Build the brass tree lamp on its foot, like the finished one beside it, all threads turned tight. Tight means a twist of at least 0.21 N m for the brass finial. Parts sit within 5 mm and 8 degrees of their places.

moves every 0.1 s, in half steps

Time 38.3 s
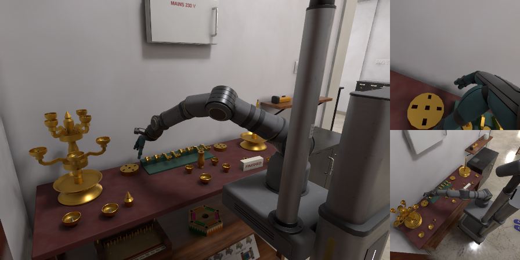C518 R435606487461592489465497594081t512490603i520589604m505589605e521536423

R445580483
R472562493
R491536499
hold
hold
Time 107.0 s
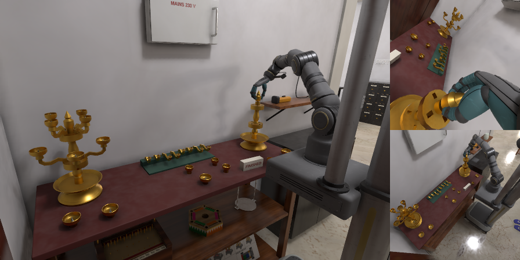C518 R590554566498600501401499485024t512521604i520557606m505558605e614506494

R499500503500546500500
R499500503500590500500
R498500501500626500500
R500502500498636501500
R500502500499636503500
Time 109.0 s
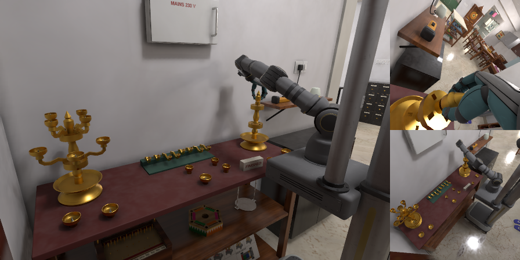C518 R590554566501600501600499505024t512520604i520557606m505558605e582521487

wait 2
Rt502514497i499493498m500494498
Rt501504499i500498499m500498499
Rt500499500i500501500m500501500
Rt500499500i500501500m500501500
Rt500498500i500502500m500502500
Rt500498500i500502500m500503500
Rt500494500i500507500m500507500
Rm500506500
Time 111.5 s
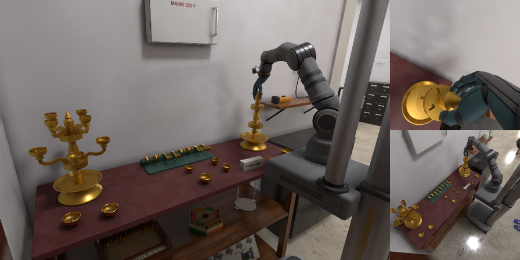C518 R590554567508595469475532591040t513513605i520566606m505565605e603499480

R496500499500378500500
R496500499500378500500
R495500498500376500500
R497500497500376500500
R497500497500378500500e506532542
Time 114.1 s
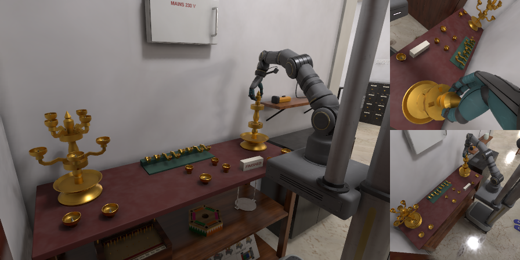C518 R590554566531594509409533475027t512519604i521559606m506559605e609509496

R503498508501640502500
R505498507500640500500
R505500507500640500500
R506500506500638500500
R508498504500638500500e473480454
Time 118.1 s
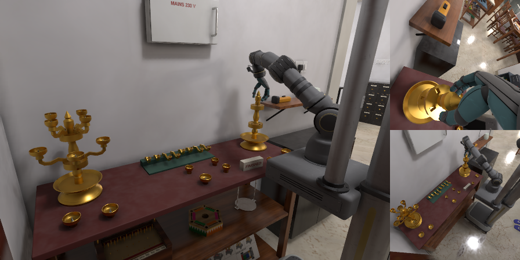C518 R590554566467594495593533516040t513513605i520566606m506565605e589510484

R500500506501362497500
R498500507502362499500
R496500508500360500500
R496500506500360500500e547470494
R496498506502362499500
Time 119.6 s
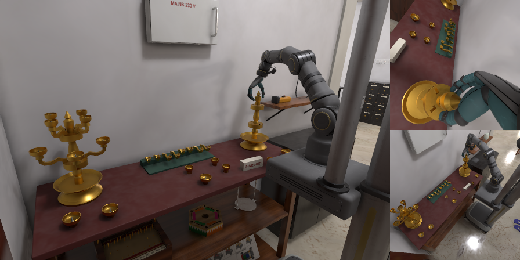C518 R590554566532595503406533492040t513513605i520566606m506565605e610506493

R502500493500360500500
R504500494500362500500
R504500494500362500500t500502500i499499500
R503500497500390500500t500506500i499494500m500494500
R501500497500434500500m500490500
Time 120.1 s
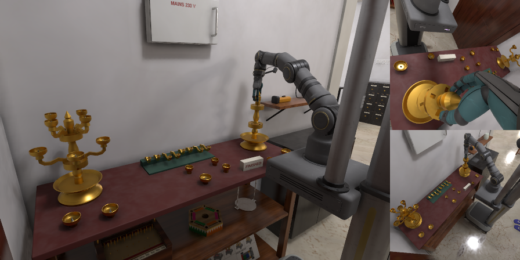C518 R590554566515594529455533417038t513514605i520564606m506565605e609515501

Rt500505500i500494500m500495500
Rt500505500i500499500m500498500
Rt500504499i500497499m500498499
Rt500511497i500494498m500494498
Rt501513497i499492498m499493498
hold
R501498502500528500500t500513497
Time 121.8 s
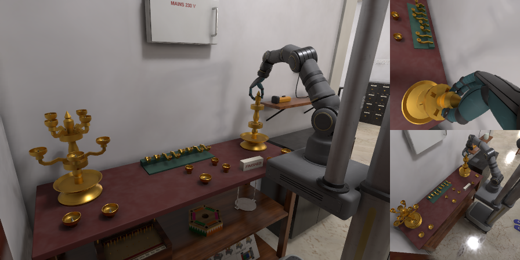C518 R590555567528595483419532550028t512519604i520560605m505558605e608501486

R508500504501640502500e470482457
R507498502501638502500
R507498502500638500500
R506500500500638500500
R508500499500640500500m501494498
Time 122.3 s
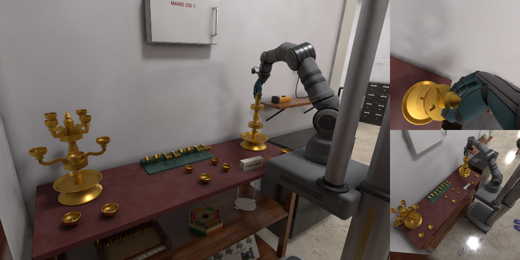C518 R591555566500595468499532595028t513519604i520560605m505558605e601499479

R508498497500640500500e446526496
R505498496500640500500e445536506
R504498494500640500500i499493499
R502498495500640500500
R502498495500638500500t502515497i499492499
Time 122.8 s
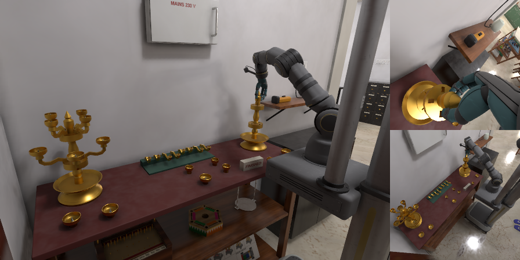C518 R591555566472595483580533550028t512519604i520560605m506558605e591506480

R500498494500638500500t502514497
R500500494501638502500t503516496i499492498m500493497
R498500494499640503500t504517495i499490497m499491497
R499500496499612503500t504518495
R499500498498568501500
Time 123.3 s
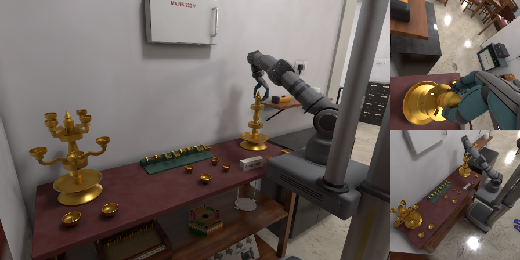C518 R590555566471594515586533461027t512519604i520559605m505558605e589516490

Ri498490498
hold
Rt503515496i498492498m500493498
Rt503512497i499493498m500494498
Rt502509498i499495499m500496499
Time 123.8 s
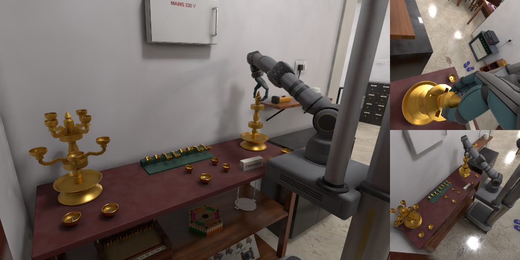C518 R590555565473595518581532450027t513519604i520560605m505558605e590517492

Rt500503500i500498500m500499500
Rt499500500i500501500m500501500
Rt500499500i500501500m500502500
Rt500499500i500502500m500502500
Rt500498500i500503500m500503500
Rt500496500i500505500m500505500
Ri500504500m500505500
Ri500502500
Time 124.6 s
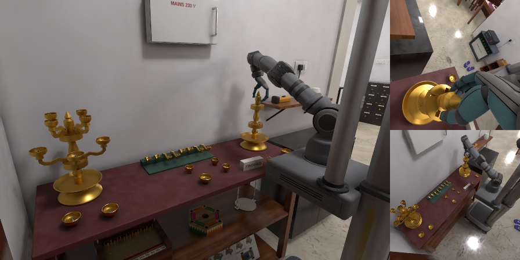C518 R590555566472595518581533451039t512514604i520566605m505564605e590517492

hold
R501498502500490500500
R503498503500450500500e488488479
R504498505500408500500
R504498505500376500500
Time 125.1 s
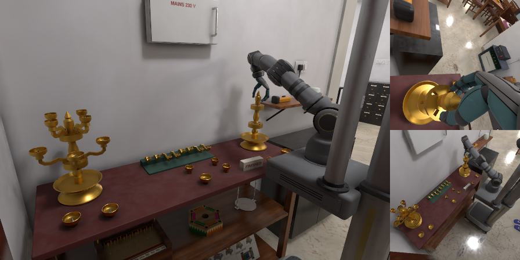C518 R590555566468594508592533479040t512513604i520566605m505565605e589515489

R504498505500366500500
R502500506500362500500
R500500506502362499500
R498500507501360497500e531456466
R498500507501360497500
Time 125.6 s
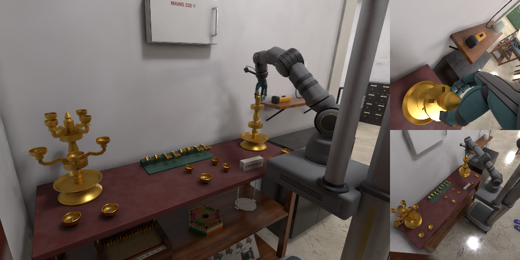C518 R591555566476594477567533567040t512513604i520566605m505565605e592505480

R496500506501360497500
R496500506500362500500
R495498504500362500500
R495498504500362500500
R494498502502360499500
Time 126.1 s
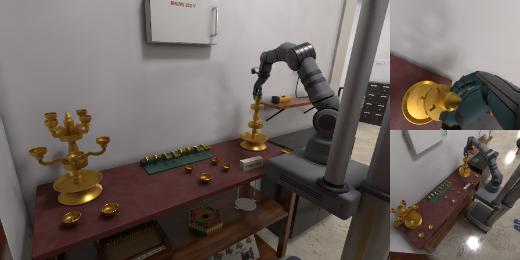C518 R590555567507595468479533592040t512513604i520566605m505565605e602499480

R494498500502360499500
R495498498501360502500e524514538
R495498498500362500500
R497500497500362500500
R496500495500362500500
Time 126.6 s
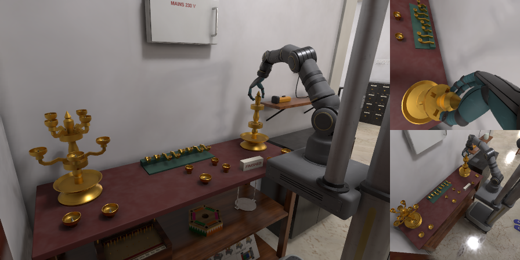C518 R590554567531594490411533531040t512513604i520566605m505565605e608502488

R500500494500360500500
R500500494500360500500
R502500493500360500500
R502500495500362500500
R504500494500362500500
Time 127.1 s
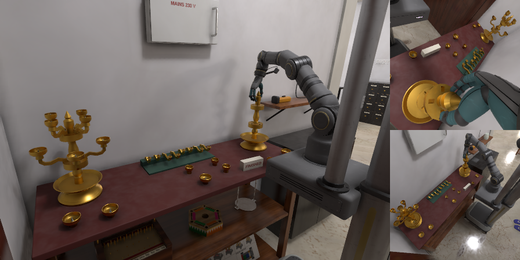C518 R590555566525594522428533440040t512513604i520566605m505565605e610510497

R504500494498372501500t500504500i500497500m501497500
R503500497498412501500t500506500i500491500m501491500
R502500499498454501500i500495500m500495500
Rt500505500i500495500m500495500
Rt500501500i500499500m500499500
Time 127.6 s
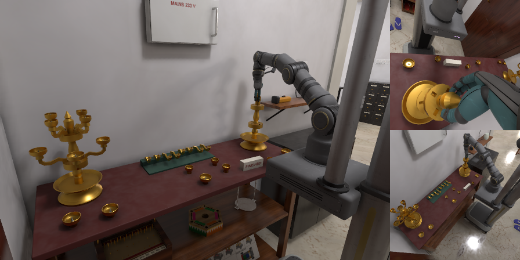C518 R590555566511595530465532412030t512518605i520561606m505560605e609516502

Rt501508499i499495499m500496499
Rt501515497i499491498m500493498
Rt502519495i499489498m499491497
R500500500502510499500
R499500503502550499500t502519495i499488498m500490497
R498500505502592499500i499488497
R498500505500624500500e501466472
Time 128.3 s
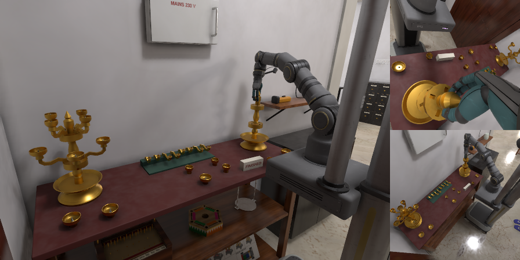C518 R589555566521594526439533428027t511519604i521559606m505558605e610514500

R498500507500636500500i498489497
R501498508500640500500
R503498508501640502500
R503498508501640502500
R505500507500640500500
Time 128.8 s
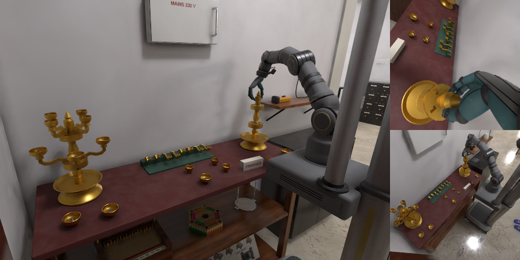C518 R590555567532595496406532513027t511519605i521559605m506558605e609505492

R506500506500640500500
R506500506500640500500
R508500504500640500500e473478452
R507500502500638500500t505519495
R509500501500638500500
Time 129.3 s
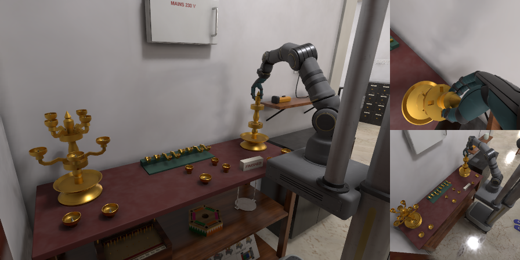C518 R590555567513595470462532587027t512519605i521559605m506558605e605499482

R508500499500638500500
R508500497500640500500
R505500496500640500500
R505498496500640500500e442532499
R502498495499638498500
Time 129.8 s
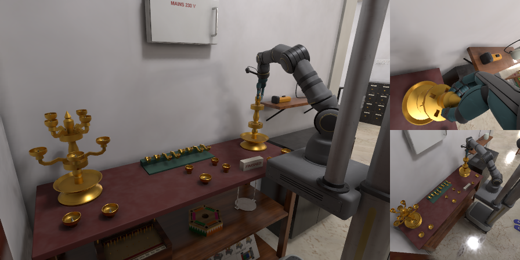C518 R591555566481595474554533578027t513519605i521559605m506558605e596501478

R502498495499638498500
R501500496500640500500
R500500494500640500500
R498500494499640503500
R498500494499638503500
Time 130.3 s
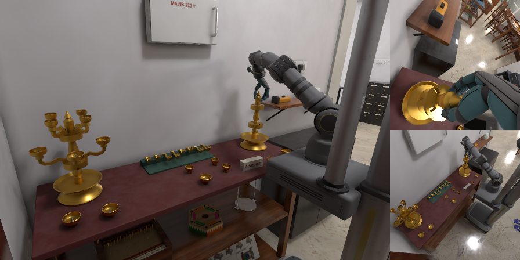C518 R590555565467594503594533495027t512519605i521559605m505558605e589511484

R497500497499628503500
R497500499498590501500
hold
hold
hold
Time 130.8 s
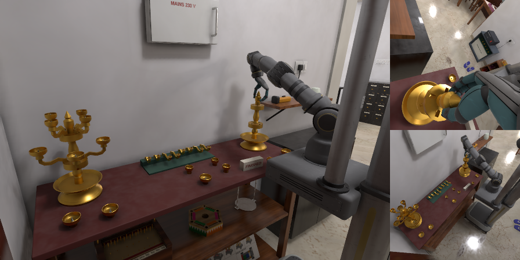C518 R590555565473595517581532451027t512519605i521559605m505558605e590517492

hold
Rm500492497
Rt502509498i499495499m500496499
Rt500499500i500501500m500500501
Rm500501500
Rt500498500i500502500m500502500
Rt500498500i500502500m500502500
Rt500497500i500503500m500504500
Rt501495500i500505500m500507500
Rt501497500i499503500
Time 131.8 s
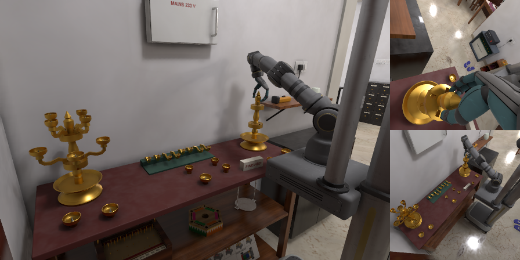C518 R590555566472594517581533451036t512515605i521564606m505563606e590517492

Rm500503500
hold
R503498501500472500500
R503498503500428500500
R504498505500390500500e486466454
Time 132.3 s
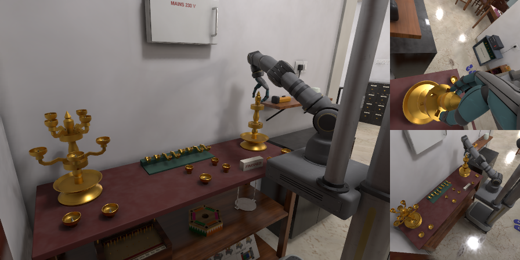C518 R590555566470594513587533463040t512513605i520566606m505566606e590515490

R504500505500370500500
R502500506502364499500
R502500506501362497500
R500500506501360497500
R498500507501360497500
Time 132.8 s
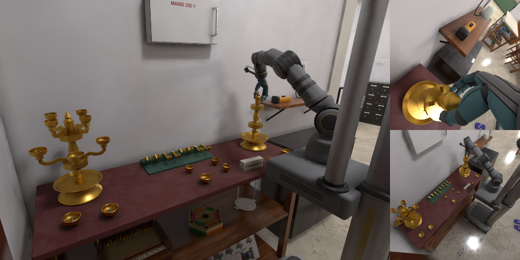C518 R591555566472594483579533552040t512513605i520566606m505566606e591506480

R496500508500360500500
R496498506500362500500e547470494
R496498506502362499500
R495498504502362499500
R494498502502360499500
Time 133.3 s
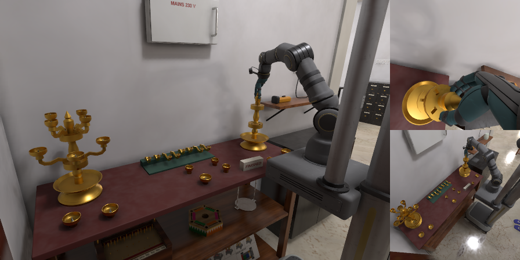C518 R590555566501595468498532595040t512513605i520566606m505566606e601499479

R494498500500360500500
R496498499500360500500
R495498498500362500500t500502500i500499500m500499500
R497500499501390502500t500506500i500495500m500494500
R497500499501434502500
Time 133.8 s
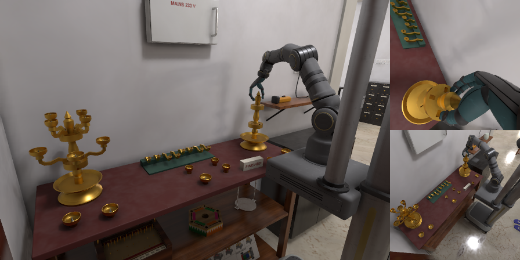C518 R590555567528595483420533550037t513514605i520564606m505565606e608501486

R500500500t500505500i500495500m500494500
R500500500500492500500t500505500i500494500m500494500
Rt500504499i500497499m500498499
Rt501512498i499494499m500495498
Rt502519495i499491498m500493497
Rt502519495i499491498m500492497
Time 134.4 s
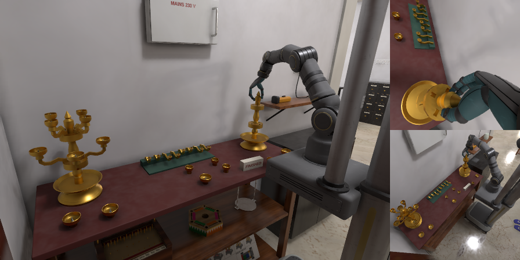C518 R590555567529595487414532540028t513519605i520560605m505559605e609502488

R503498501500528500500t502520494i499489497m499491497
R503498503500572500500e484490474
R505498502500610500500
R505500502500630500500t502516496i498490498m500492498
R507498502500638500500t503518495i498489498
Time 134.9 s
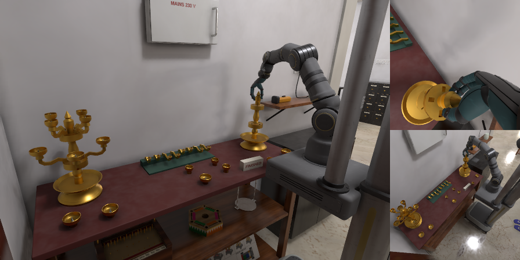C518 R590555567518595474445532577026t511520604i521560605m505558605e606499483

R507500502500640500500t503519494m500491497
R506500500500640500500
R506500498500638500500e447518487
R506500498500638500500
R505498496498640501500
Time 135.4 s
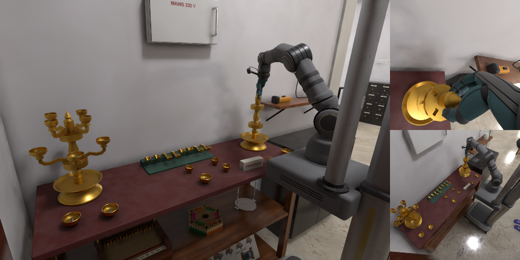C518 R591555566487595471536532587026t511520604i520560606m504558605e597501478

R504498494498640501500
R504498494498640501500
R502498495497640499500t505519495i498489497
R500498494498640501500
R500500494498638501500
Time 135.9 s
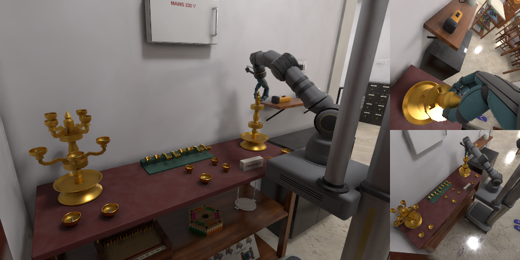C518 R590555566467594496593533514027t511520604i520560605m504558605e589510483

R498498494498638501500
R499500496498610501500
R499500498498568501500
hold
hold
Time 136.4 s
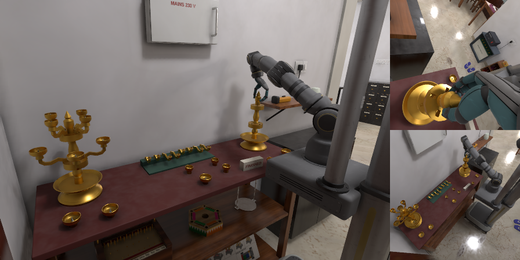C518 R590555565473595518581532451026t512520604i520560605m504558605e590517491

hold
Rt503514497i499491498m501495499
hold
Rt503513497i499492498
Rt501507499i499496499m500498499
Rt500501500i499500500m499500500
Rt500499500i500501500m499501500
Rt500499500i500502500m500502500
Rt500498500i500502500m500503500
Rt500497500i500503500m500504500
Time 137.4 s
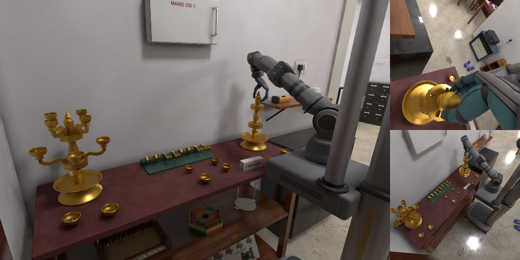C518 R590555566472594518581533451032t512516605i520562605m504560605e590517492

Rt501495500i500505500m500506500
Rt501496500i500503500m501505500
Rt501498500m501503500
hold
R503498501500472500500
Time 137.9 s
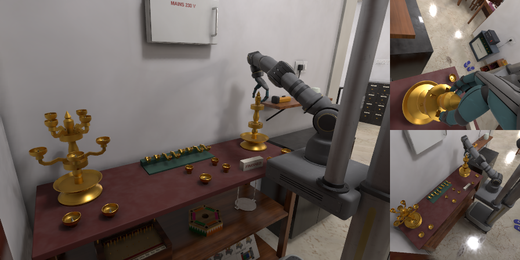C518 R590555566472594517581533451040t513513605i520566605m505566605e590517492

R504498505500428500500e486482471
R504498505500390500500
R503498508500370500500
R503500508502362499500
R503500508501360497500
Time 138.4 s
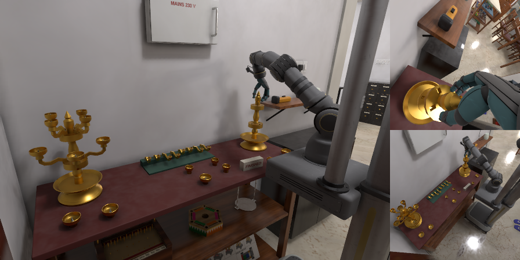C518 R591555566468594492591533526040t513513605i520566605m505566605e589510484

R500500506501360497500
R498500505499362498500
R498500505500362500500
R496498506500362500500e546470492
R495498504502360499500
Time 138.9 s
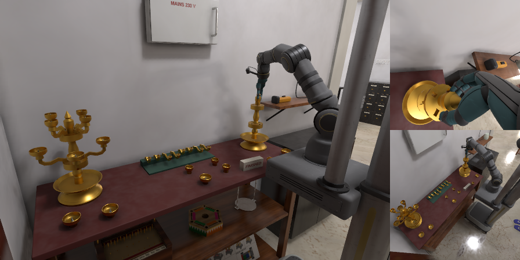C518 R591555566491594469526533591040t513513605i520566605m505566605e598501478

R495498504502360499500
R494498502502362499500
R494498502500362500500
R494498500500362500500
R495500498500360500500t500502500i500499500
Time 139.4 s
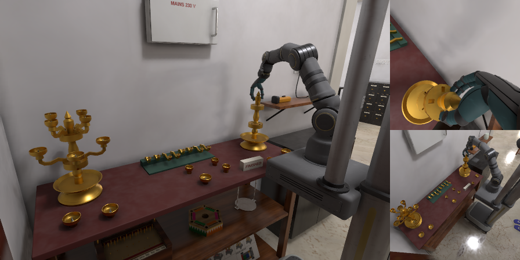C518 R590555567522595476437533570040t513513605i520566605m505566605e606500483

R497500497501388502500t500506500i500495500m500495500
R499500498501432502500
Rt500505500i500495500m500495500
Rt500505500i500495500m500495500
Rt500500499i500499500m500495500
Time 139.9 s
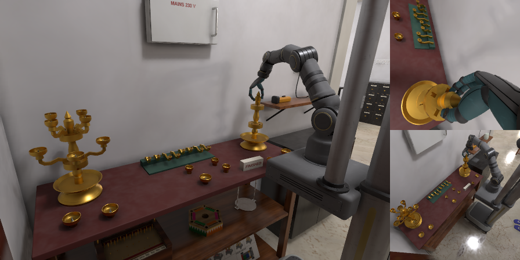C518 R590555567529595487414532540030t513518605i521561606m505559606e609502487

Rt500504499i499497499m500499499
Rt501512497i499494498m500496498
Rt501518496i499491498m500494497
R501498502500528500500t501514497i499493499m500495499
R503498503500572500500m500495499e483490476
R506498504500610500500
R506500504500632500500
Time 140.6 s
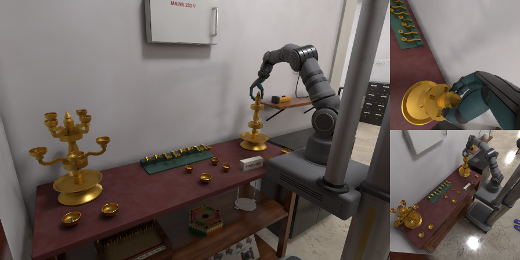C518 R590555567523595478431532565028t512519604i520560605m505559605e607500484

R508500504500638500500
R507500502500638500500
R508500499500638500500
R508500499500640500500e449516486
R508500497500640500500e444526496
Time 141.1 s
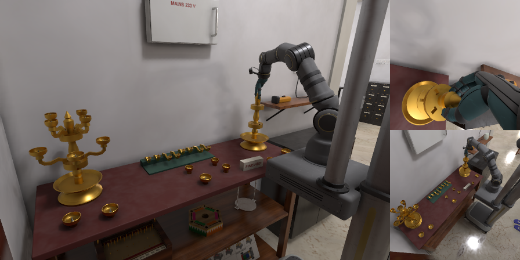C518 R591555566493595468518532593028t512519604i520560605m505559605e600500478

R505498496500640500500e445536506
R505498496500640500500
R504500494500640500500
R502500495500640500500
R502500493498638501500t502515496i499492498m500494498
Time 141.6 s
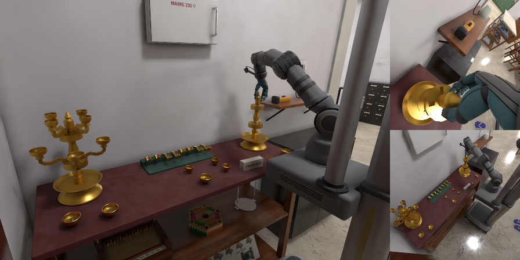C518 R590555566469595490589532533028t512519604i520560605m505559605e590508482

R500500494499638503500t503517496i499491498m500493498
R498498494499638503500t503519495i499490498m500492497
R499498496500610500500
R499500498498568501500t503518495
hold
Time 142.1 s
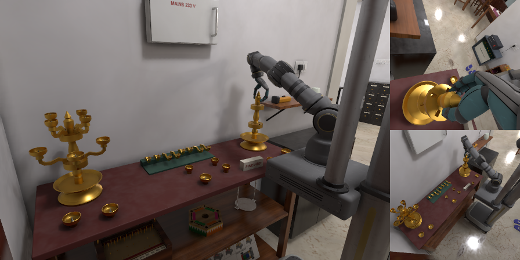C518 R590555566472595517582532454027t512520604i521560605m506559605e590517491

hold
Rt503512497i499493498m499495498
R502498499
Rt503515496m500494498
Rt502513497m500496499
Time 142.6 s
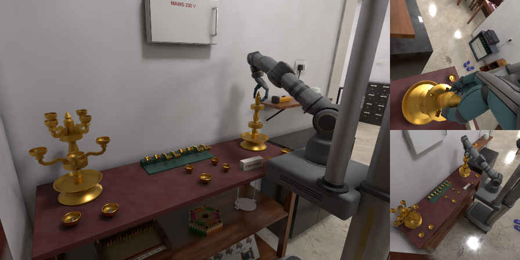C518 R590555565472595517580533450027t513519604i521560605m505559604e591517492

Rt501510498i499495499m500497499
Rt500503500i500499500m500499500
Rt500499500i500501500m500501500
Rt500499500i500501500m500501500
Rt500498500i500502500m500502500
Rt500498500i500503500m500503500
Rt500496500i500504500m500504500
Ri500502500
Ri500501500
Ri499501500m500502500
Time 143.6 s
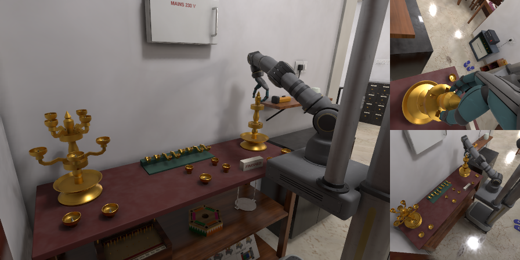C518 R590555565472594517580533450038t513513605i521565605m505564605e591517492

R501500502500490500500
R503500503502450499500
R504500505502408499500e484472459
R504498505500376500500
R505498507499366498500
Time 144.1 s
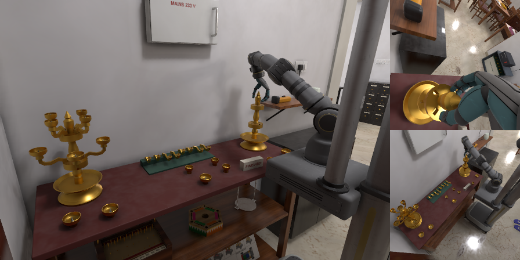C518 R590555566467594505593533488040t513513605i520565605m505565605e589513487

R503498508499362498500
R500500506501360497500
R498500507502360499500
R498500505502360499500e540458475
R498500505500362500500
